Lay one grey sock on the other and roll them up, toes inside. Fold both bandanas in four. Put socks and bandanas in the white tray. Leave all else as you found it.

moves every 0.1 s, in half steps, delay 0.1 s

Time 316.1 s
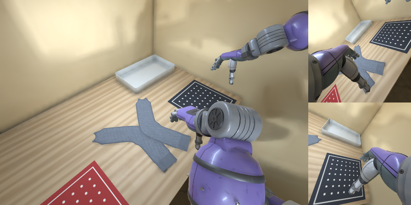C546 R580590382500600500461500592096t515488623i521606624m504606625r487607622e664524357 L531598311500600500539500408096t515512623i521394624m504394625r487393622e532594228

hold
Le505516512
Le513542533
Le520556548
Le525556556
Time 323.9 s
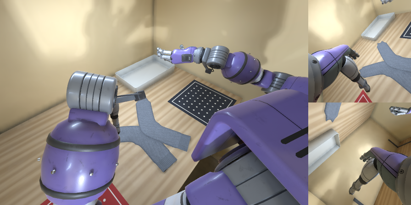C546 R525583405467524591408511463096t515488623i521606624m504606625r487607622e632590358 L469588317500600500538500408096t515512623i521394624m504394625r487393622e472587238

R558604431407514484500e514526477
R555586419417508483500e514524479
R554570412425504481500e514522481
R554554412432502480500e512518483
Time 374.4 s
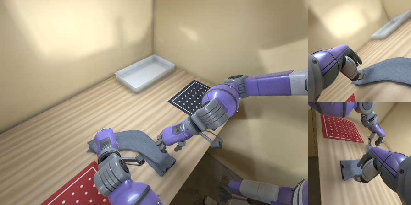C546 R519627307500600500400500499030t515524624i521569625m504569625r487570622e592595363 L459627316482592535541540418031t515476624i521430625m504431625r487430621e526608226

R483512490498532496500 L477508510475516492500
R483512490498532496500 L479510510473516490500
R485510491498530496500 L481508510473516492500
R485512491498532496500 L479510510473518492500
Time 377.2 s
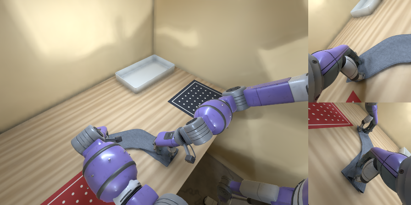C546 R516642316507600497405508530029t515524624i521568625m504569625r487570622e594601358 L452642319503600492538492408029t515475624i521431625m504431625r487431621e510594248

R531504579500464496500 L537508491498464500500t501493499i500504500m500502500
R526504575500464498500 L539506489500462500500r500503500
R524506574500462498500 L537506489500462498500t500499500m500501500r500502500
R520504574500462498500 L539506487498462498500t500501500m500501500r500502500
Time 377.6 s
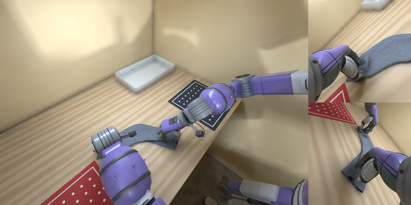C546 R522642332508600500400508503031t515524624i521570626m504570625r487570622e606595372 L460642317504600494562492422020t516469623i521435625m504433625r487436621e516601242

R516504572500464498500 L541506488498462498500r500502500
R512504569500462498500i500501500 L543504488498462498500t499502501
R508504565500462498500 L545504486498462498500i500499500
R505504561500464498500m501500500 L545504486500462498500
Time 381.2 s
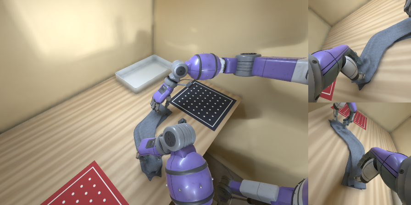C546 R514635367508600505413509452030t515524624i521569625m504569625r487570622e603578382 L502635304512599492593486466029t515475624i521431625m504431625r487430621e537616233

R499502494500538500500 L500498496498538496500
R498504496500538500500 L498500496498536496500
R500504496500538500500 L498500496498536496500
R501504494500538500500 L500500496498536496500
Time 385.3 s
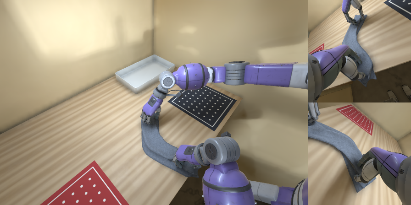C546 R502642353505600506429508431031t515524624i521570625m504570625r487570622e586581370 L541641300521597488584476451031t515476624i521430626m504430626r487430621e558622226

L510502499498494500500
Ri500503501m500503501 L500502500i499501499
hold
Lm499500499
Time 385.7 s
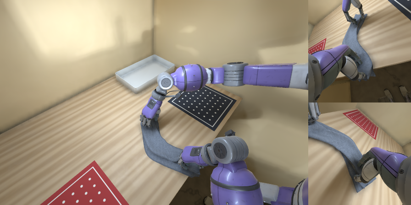C546 R502642351505600506432508427031t515524624i521570626m504570626r487570622e586581369 L543641300522597489586476455030t515476624i521431625m504431626r487430621e559622227

Ri501502501m500502501
hold
Ri501502500 Li500499500
Rm500502500 Li501499501m500499501
hold
Ri500502500 Lm501499501
R502508498m500501501
Ri500501500 Li500498500
hold
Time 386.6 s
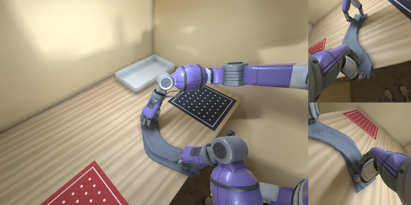C546 R501642351505600506432508427031t515524624i521570625m504569625r487570622e586581369 L543641299522597489586476455030t515476624i521431625m504431625r487430621e559622227

hold
Ri501501501 L500502500500502500500
R506506497 L502502498500508500500
R508504495 L507502495500514500500
R511504493 L509502491500518500500
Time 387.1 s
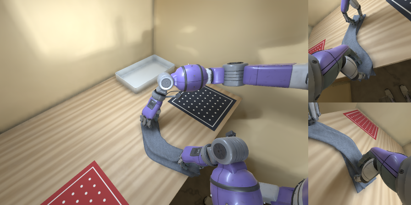C546 R502642350505600506432508427031t515524624i521570626m504570625r487570622e586582370 L544641299521597488583476450030t515476624i521430625m504431625r487430621e559622225

R511506493 L509504491498518500500
Ri500501500
R504504498 L502500500m499500500
R502490500 L496490504500500498500i500500501
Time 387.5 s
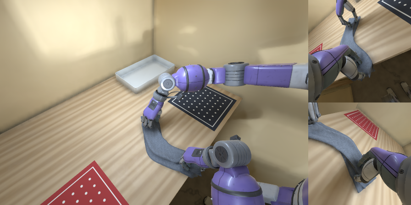C546 R503642349505600506432508427031t515524624i521570626m504570626r487570622e587582370 L545641298520597485579476444031t515476624i521430625m504431625r487430621e558621223

R502474500 L489476507
R500466500i500499500m500499500 L475470514502504502500i500501500
R500466500 L460470519504508504500
R500470500m500499499 L446472521505512507500m501500500
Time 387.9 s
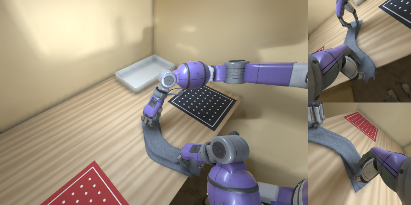C546 R504636349506600506432509427031t515524624i521570626m504570626r487570622e588579372 L540635301518597487578477441030t515476624i521431626m503431625r487430621e553621228

R500472500 L436474524507514509500
R500474500 L438476523507512509500
R498478500 L448480519505510507500
R500488500 L471488511504506504500
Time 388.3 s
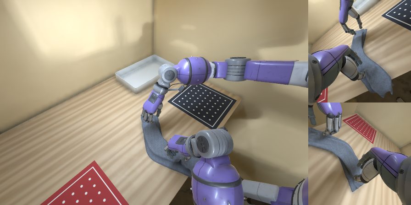C546 R503630349506600507432509427030t515524624i521569626m504570625r487570622e588577374 L526630305511599490573485433030t515476624i521431626m504431625r487430621e545619231

L490496503
hold
hold
R512500483500516502500t500494500i500505500m500505500r500506500 L470500493502496502500t500503500i500498500m500498500r500497500e485494487
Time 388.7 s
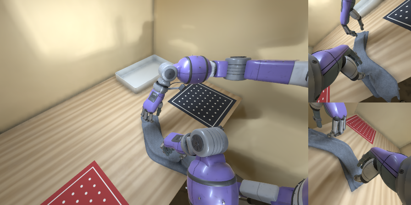C546 R504630349506600506432509427030t515524624i521569626m504570625r487570622e588577374 L525630306510599490572486433030t515476624i521431626m504431625r487430621e544618231

R525500468500530504500t500489500i500511500m500511500r500511500 L437498486503494506500
R531500463500536504500t500486500i500514500m500514500r500513500e546510524 L417494481505490508500i500498500
R529498462497536506500r500509500e540508520 L410494478507490509500
R531502463497536506500 L406494478507490509500
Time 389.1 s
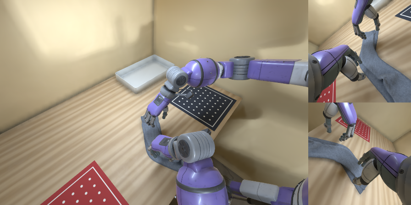C546 R509629342504600505416506446058t515511624i521583626m504583625r487583622e597579378 L508629302506600494577492437035t515478624i521428626m504429625r487427621e538615225

R531502463498538504500m500501500 L404494477507488511500
R531500463500538504500 L404494477507488511500
R532500461500538504500 L404494477507490511500
R529500462498536504500 L406496478507490511500
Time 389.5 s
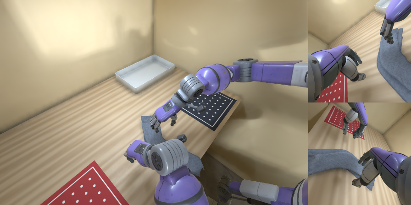C546 R516629333501600504404502472061t515509624i521584626m504584625r487584622e603584378 L487627297499600500582501443035t515478624i521428626m504429625r487427621e533612221

R529500464498536504500 L408496478507490511500
R529500464500536504500 L408494478507490511500
R529500462500538504500 L406494478507488511500
R529500462500538504500 L415496480507490509500
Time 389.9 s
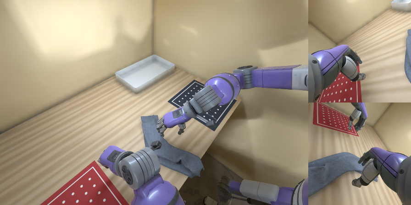C546 R523629325498600503400498499061t515509624i521584626m504584625r487584622e604592374 L466626292491600505586510450035t515478624i521428626m504429625r487427621e529609219

R529500462499536506500 L431496484505492508500
R532500461499536506500 L461498490
R531500463500536504500 L488498497
R529500462500536504500e484530456 L500500500
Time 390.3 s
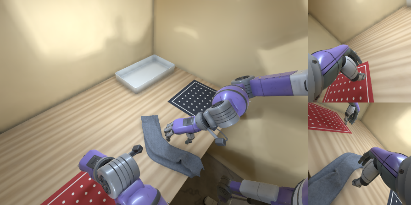C546 R530629317495600503404494527061t515509624i521584626m504584625r487584622e603600366 L456626290488599507588514454035t515479624i521428626m504429625r487427621e527607220

R530502460500534504500
R532504461503530508500
R534506461507524515500
R534506461512512521500
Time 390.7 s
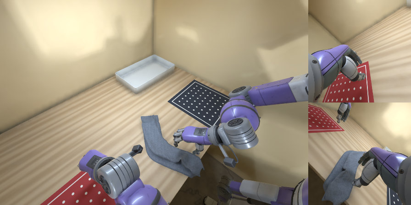C546 R536630309488599506413487548061t515509624i521584626m504584625r487584622e602607356 L456626290488599507587514454035t515479624i521428626m504429625r487427621e527607220

R536506459516504527500
R538508457517500532500e521528468
R538510457519500532500e538536457
R536510459519500530500e553538450
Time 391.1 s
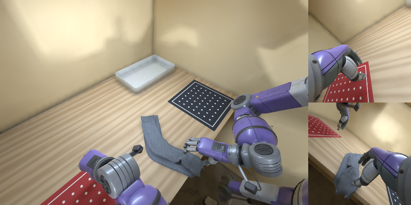C546 R544631300467592519420462547061t515509624i521584626m504584625r487584622e607614348 L456626290488599507587514454035t515479624i521428626m504429625r487427621e527607220

R538510459519500532500e559536451
R533508463517500530500e552528458
R520504478511500517500e528514476
R507502495503500506500e511504493
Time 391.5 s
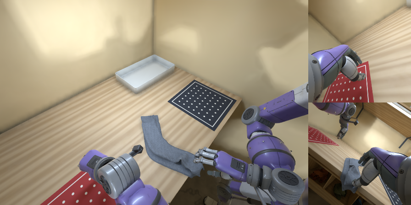C546 R550632293450581529430442541061t515509624i521584626m504584625r487584622e617619339 L456626290488599507587514454035t515479624i521428626m504429625r487427621e527607220

hold
hold
hold
R500520498502500502500t500497500i500503500m500503500r500503500e516504495
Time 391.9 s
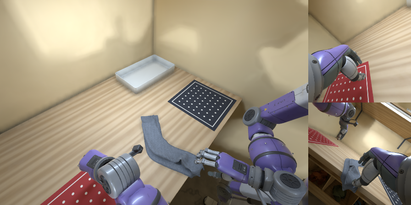C546 R550632293449581529430441541061t515509624i521584626m504584625r487584622e617619339 L456626290488599507587514454035t515479624i521428626m504429625r487427621e527607220

R502540496504500504500t500495500i500505500m500505500r500505500e535508487
R505550494504500504500t500496500e544510484
R505552494504500504500e540508483
R503550494503498506500e525506488
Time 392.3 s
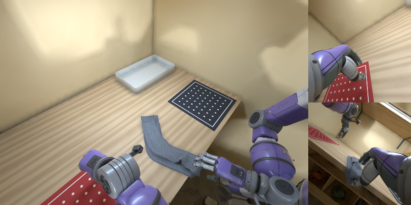C546 R551642292447578532432438539069t515505624i521589626m504589625r487589622e625621336 L456626290488599507587514454035t515479624i521428626m504429625r487427621e527607220

R502544496e511504493
R502526498500500502500
hold
hold
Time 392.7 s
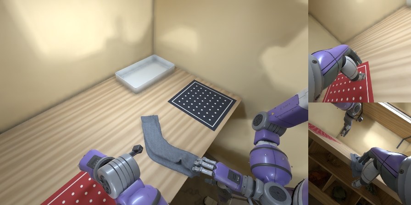C546 R551648292445577532434436538070t515505624i521589626m504589625r487589622e627622335 L456626290488599507587514454035t515479624i521428626m504429625r487427621e527607220

R500500500
hold
Rt500497500i500503500m500503500r500503500
R493500507t500491500i500508500m500509500r500509500
R489502515t500486499i500512499m500513500r500514500
R486502519i499508500r500510500
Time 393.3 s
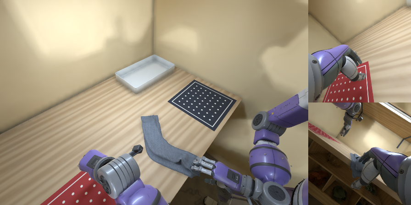C546 R550648293445577532433436539087t515496624i522598626m504598625r487599622e627622336 L456626290488599507587514454035t515479624i521428626m504429625r487427621e527607220

R488502517i499505500
R493502509502500502500i500502500
R498500504m500501500
R500500500500500500500
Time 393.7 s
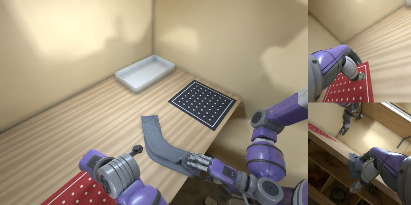C546 R548649296444576533434435538096t515490623i521603625m504603625r487603622e626621338 L456626290488599507587514454035t515479624i521428626m504429625r487427621e527607220

R498500502
R489500507
R481500514
R478500518
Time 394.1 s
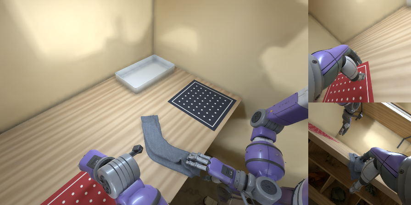C546 R546649297444576533434436538096t515490623i521603625m504603625r487603622e626621338 L456626290488599507587514454035t515479624i521428626m504429625r487427621e527607220

R478500516e485494513
R476498516e483494513
R478498516t500506501i500498500m500497500r500499499e487496509
R489498509t500508501i500495500m500495500r500496499
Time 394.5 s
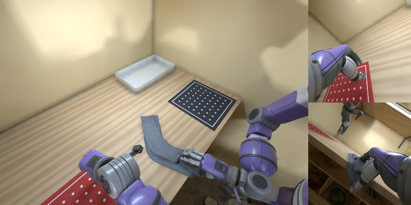C546 R541648301444576533434436538096t515492624i521602625m504603625r487603622e623620341 L456626290488599507587514454035t515479624i521428626m504429625r487427621e527607220

R500498502i500495500m500495500r500496500
R504496498t500505500i500495500m500495500r500494500
R504494496t500504500i500495500m500495500r500494500
R504496496t500504500i500495500m500495500r500495500
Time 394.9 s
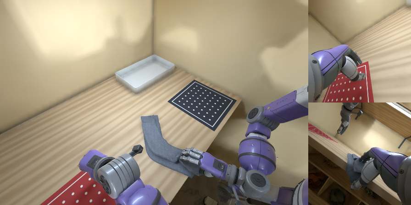C546 R541647301444576532434436538080t515500624i521595625m504596625r487595621e623620341 L456626290488599507587514454035t515479624i521428626m504429625r487427621e527607220

R504496496t500505500i500495500m500495500r500494500
R504496498i500495500m500495500r500494500
R504496498t500504500i500495500m500495500r500495500
R504496498t500504500i500495500m500495500r500495500
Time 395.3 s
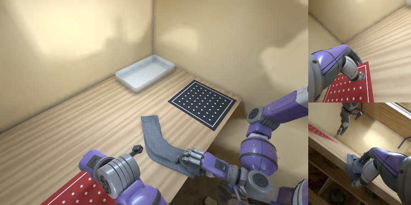C546 R542647300444576532434436538070t515505624i521589625m504590625r487589621e623620341 L456626290488599507587514454035t515479624i521428626m504429625r487427621e527607220

R504494498t500504500i500495500m500495500r500495500
R504494498t500504500i500495500m500495500r500495500
R504496496t500504500i500495500m500495500r500495500
R504496496t500504500i500495500m500495500r500495500
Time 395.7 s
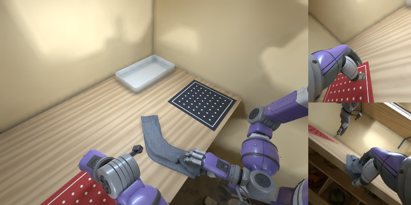C546 R543646300444577532434436538058t515510624i521582625m504583625r487582621e624620341 L456626290488599507587514454035t515479624i521428626m504429625r487427621e527607220

R504494498t500504500i500495500m500495500r500495500
R502496498t500504500i500495500m500495500r500495500
R502496498t500504500i500495500m500495500r500495500
R504494498t500504500i500495500m500495500r500495500
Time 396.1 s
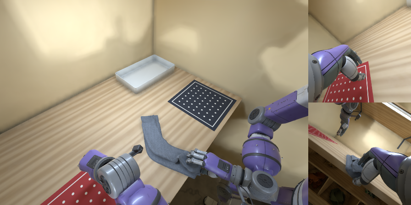C546 R544644299444576532434436538047t515515624i521575625m504576625r487576621e624620340 L456626290488599507587514454035t515479624i521428626m504429625r487427621e527607220

R504494498t500504500i500495500m500495500r500495500
R504496496t500504500i500495500m500495500r500495500
R504496496t500505500i500495500m500495500r500495500
R504496498t500505500i500495500m500495500r500495500
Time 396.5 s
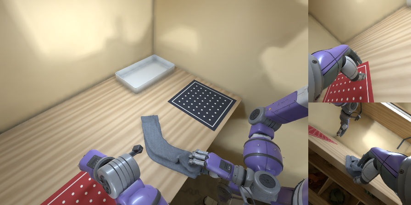C546 R545644299444576532434436538037t515519624i521570625m504571625r487570621e625620340 L456626290488599507587514454035t515479624i521428626m504429625r487427621e527607220

R504496498t500505500i500495500m500495500r500495500
R504496498t500505500i500495500m500495500r500495500
R504494498t500505500i500495500m500495500r500495500
R504494498t500505500i500495500m500495500r500495500
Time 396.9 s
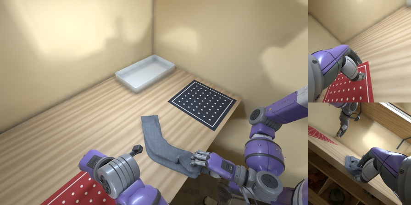C546 R546642298444576532434436538023t515526625i521563625m504564625r487563621e625620340 L456626290488599507587514454035t515479624i521428626m504429625r487427621e527607220

R504496496t500505500i500495500m500495500r500495500
R502498498t500506500i500495500m500495500r500495500
Rt500505500i500495500m500495500r500495500
Rt500506500i500494500m500495500r500495500
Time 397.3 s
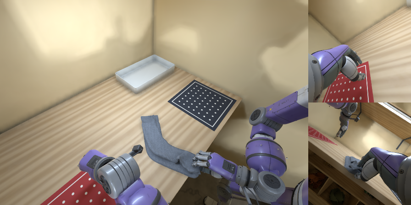C546 R546642298444576532434436538010t515532625i521556626m504557625r487556622e625620340 L456626290488599507587514454035t515479624i521428626m504429625r487427621e527607220

Rt500506500i500494500m500495500r500495500
R502500500t500506500i500494499m500495500r500495500
Rt500507499i500493498m500495500r500495500
R502502502t500509499m500494499r500495500
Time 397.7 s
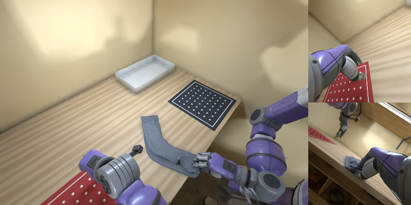C546 R546642298444576532434436538003t515535626i521553626m504552626r487550622e626620340 L456626290488599507587514454035t515479624i521428626m504429625r487427621e527607220

Rt500508498i499495499m500498499
Rt501516495i499490496m500495497
Rt502524491i498484494m501493496
Rt502527490i498484494m501492496
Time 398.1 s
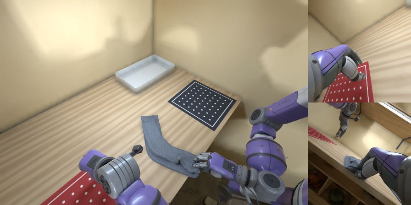C546 R546642298444576532434436538002t515535626i521552626m504551626r487547622e626620340 L456626290488599507587514454035t515479624i521428626m504429625r487427621e527607220

hold
hold
hold
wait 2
R494492501493500487500e490496505
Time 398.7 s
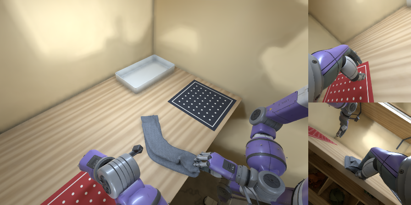C546 R546642298444576532434436538001t514536626i518552626m504551626r487547622e626620340 L456626290488599507587514454035t515479624i521428626m504429625r487427621e527607220

R490482505486500473500e483496507
R487478507483498468500e482498504
R485478507481498466500e480498502
R483480507483498466500e474498498
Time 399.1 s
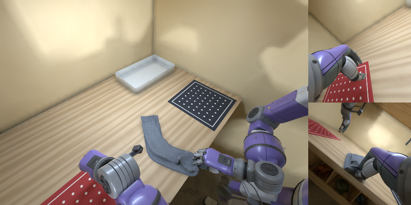C546 R544638299463590522421457544001t514535626i518552626m504551626r487547622e622620341 L456626290488599507587514454035t515479624i521428626m504429625r487427621e527607220

R481482506483496468500e468496495
R479486510483498468500e464496495
R475488512483498466500
R473492510483498466500
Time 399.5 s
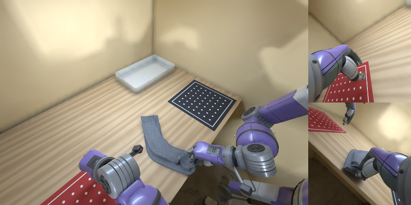C546 R541635301487599509413485546001t514535626i518552626m504551626r487547622e614619340 L456626290488599507587514454035t515479624i521428626m504429625r487427621e527607220

R473496510483498468500
R473500512481496466500
R473504512481496466500
R475506510483498468500
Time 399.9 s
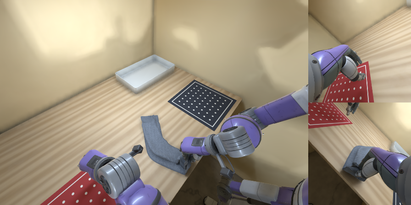C546 R536635303513599495411513544001t514535626i518552626m504551626r487547622e605617336 L456626290488599507587514454035t515479624i521428626m504429625r487427621e527607220

R475510510483498468500e451480504
R475512510483498468500e446468523
R477512510483498468500e447464527
R475514512483498468500e450464522
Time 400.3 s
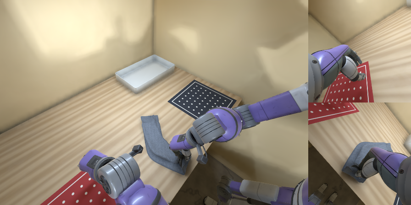C546 R531638304537592483417540539001t514535626i518552626m504551626r487547622e594611339 L456626290487599507587514454035t515479624i521428626m504429625r487427621e527607220

R477516510485498471500e457466514
R486508505490500481500e473478508
R496502502t503526490
Rt503519493i502491497m500498498r500505500
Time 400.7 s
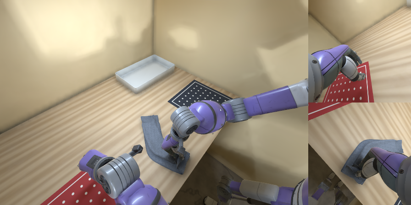C546 R529639305550583477424555535001t514535626i518552626m504551626r487547622e587606341 L456626290488599506587514454035t515479624i521428626m504429625r487427621e527607220

Rt502504497i503506500m500507499r499514502
Rt501494498i502511500m500512499r500516500
Rt500491499i501513499m500513500r501510499
Rr501507499
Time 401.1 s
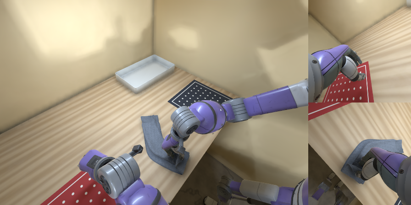C546 R529639305550584477424555535015t515531624i521561626m504562625r487562622e588606341 L456626290488599507587514454035t515479624i521428626m504429625r487427621e527607220

Rt500496501i500505500m500504501
Rt500499500i500502500
Rm500499500
Rt500501500m500499500
R498500502502500502500t500497500i500504500m500503500r500503500
R490496505507500513500t500494500i501509500m500507500r500506500e503496516
